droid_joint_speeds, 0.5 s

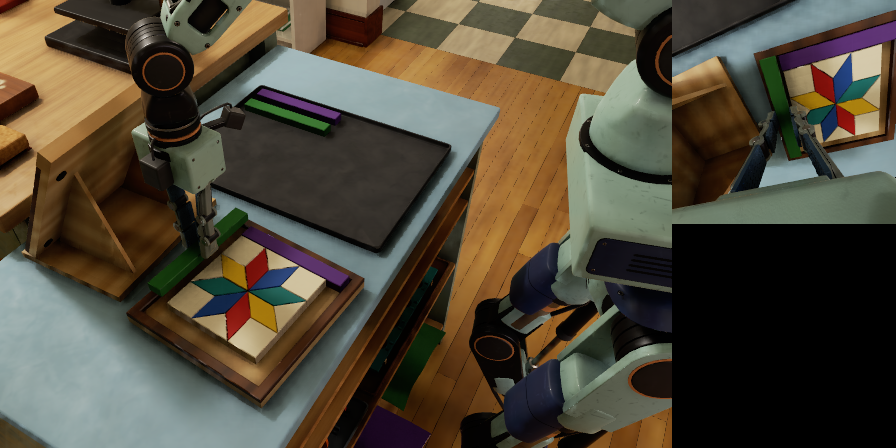R joints 5 54 27 85 -30 48 -36, 582 131 71, 0 0 -100, -94 35 0, 23. Torso joints 405. Base. Camera 253 678 689, 17 -70 -70, -97 -23 0

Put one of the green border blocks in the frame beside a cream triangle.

[0.00, 0.04, 0.02, -0.01, -0.07, -0.01, 0.06, 0.87, 0.001, 0.000, 0.000, 0.000]
